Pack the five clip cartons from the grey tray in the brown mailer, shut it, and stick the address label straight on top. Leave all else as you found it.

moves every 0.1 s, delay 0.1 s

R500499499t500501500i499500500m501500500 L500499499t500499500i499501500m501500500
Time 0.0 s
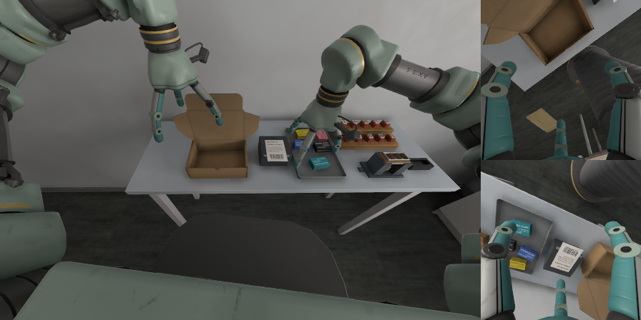C551 R552588332500600500401500511142t500418647i571541647m429541647e612543297 L468562330500600500599500489142t500582647i571459647m429459647e403521310 E506550

R504496498t500509500i492496500m508496500 Lt500491500i492505500m508505500
R511491497t500512500i490494500m510494500 Lt500488500i490506500m510506500
R522484496t500511500i491494500m509494500 Lt500489500i490505500m510506500
R533478495t500507499i491495499m509495499 Lt500492500i490505500m509505500
R539475495t500506500i491495500m509495500 Lt500494500i490505500m510506500
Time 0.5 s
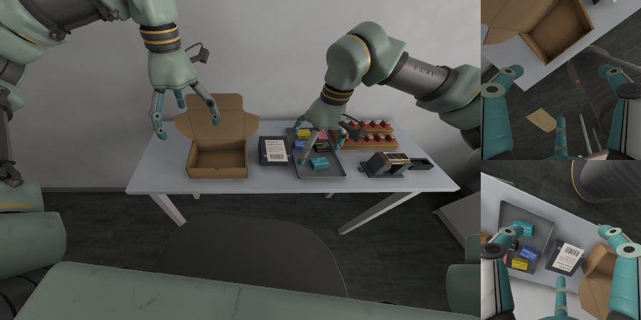C551 R556585331500600500401500511122t500431647i560534647m440534647e615540294 L468562330500600500599500489122t500569647i560465647m440466647e403521310 E506550

R540474495t500505500i491495500m509495500 Lt500495500i491506500m510505500
R535477495t500506500i490494500m510494500 Lt500495500i491506500m509505500
R527482496t500507500i490494500m510494500 Lt500493500i490506500m510506500
R517488497t500508500i490494500m510494500 Lt500492500i490506500m510506500
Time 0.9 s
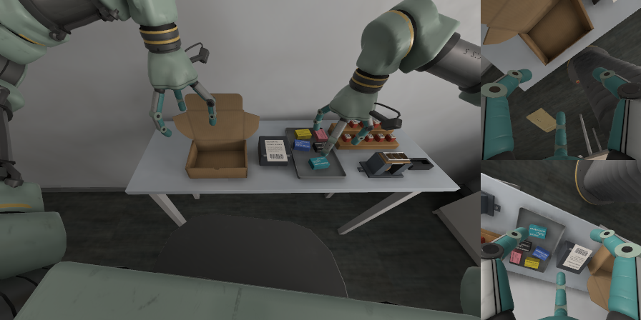C551 R568578330500600500401500511099t500439647i548528647m452528647e622535286 L468562330500600500599500489099t500562647i548472647m452472647e403521311 E506550

R508493498t500508500i496498500m504498500 Lt500491500i490506500m510506500
Rt500508500i496498500m504498500 Lt500492500i490506500m510506500
Rt500508500i497498500m503498500 Lt500492500i489506500m510506500
Rt500499500i499499500m501499500 Lt500492500i495503500m506503500
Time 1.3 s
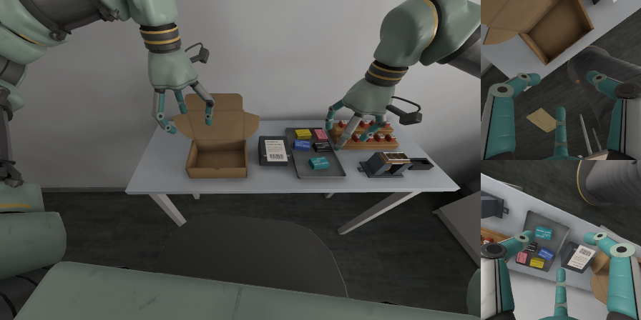C551 R572576330500600500401500511081t500449647i541524647m459524647e623534285 L468562330500600500599500489073t500551647i536480647m464479647e403521311 E506550

Rt500505499i489493498m511493498 Lt500489500i495503500m505503500
Rt500504500i499499500m501499500 Lt500488500i497502500m504502500
Rt500508500i492496499m508496499 Lt500498499i497501499m503502499
R499498498t500502500i504503500m496503500 L499498498t500493498i489506497m511506497
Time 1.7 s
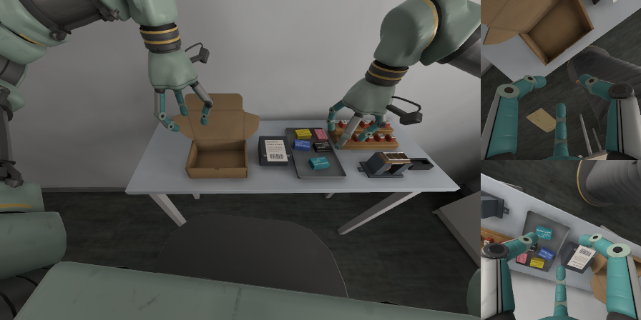C551 R572576330500600500401500511069t500454646i535520646m465520646e623534285 L468562330500600500599500489055t500538647i530483647m470483647e403521311 E506550

Ri504502500m496502500 L499498497t500495500i499500500m501500500
Lt500493499i493504498m506504498
Lt500487497i487508495m513508495
Lt500500501i504498501m496498501
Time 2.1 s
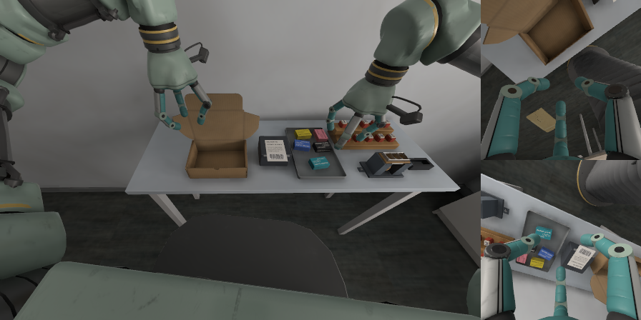C551 R572575329500600500401500511073t500455646i538522646m462522646e623534285 L468562330500600500599500489041t500532646i523487645m477487645e403521310 E506550

hold
Lt500506502
hold
B501501502
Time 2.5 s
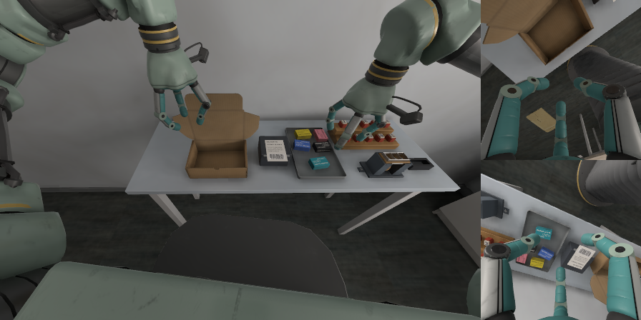C551 R572575329500600500401500511073t500455646i539522646m461522646e623534285 L468562330500600500599500489049t500533647i528484647m472484647e403521310 E506550

B508505512
B519514530
B530522548
R494500505 L494502506 B536528558
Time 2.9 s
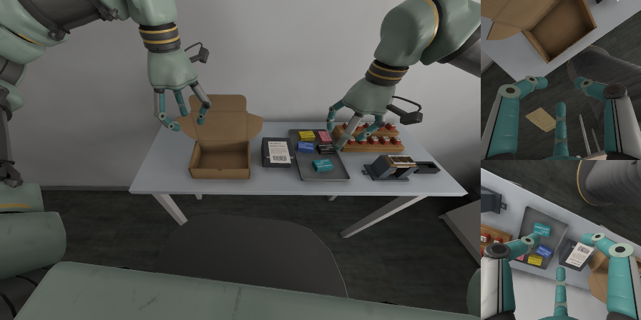C550 R571575330499600501401499511073t500455646i539522646m461522646e618535292 L467561331499600501599501489050t500533647i528484647m472484647e398521313 E506550

B536528558
B531524549
B520514532
hold
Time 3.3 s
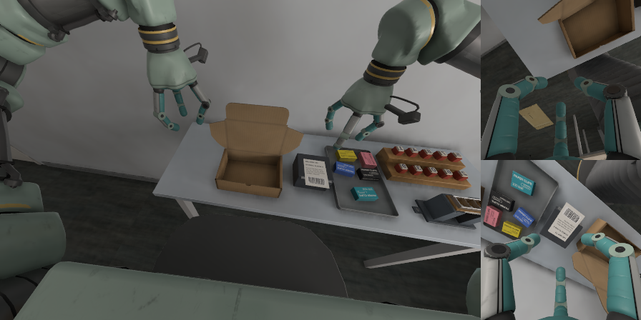C551 R572576328501600499401501511073t500455646i539522646m461522646e624534283 L468562329501600499599499489050t500533647i529484647m472484647e403520307 E506550

hold
hold
hold
hold
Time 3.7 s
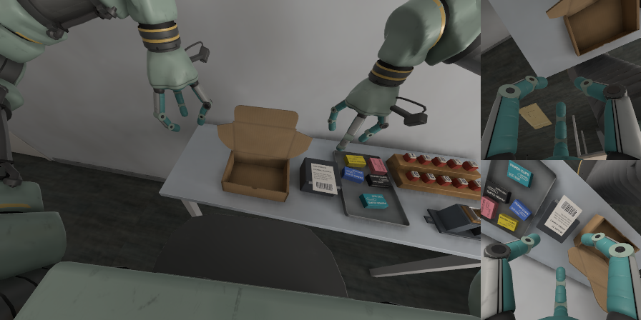C551 R572575329500600501401500511073t500455646i539522646m461522646e622534286 L468561329499600501599501489050t500533647i529484647m472484647e402521312 E506550

hold
hold
hold
hold
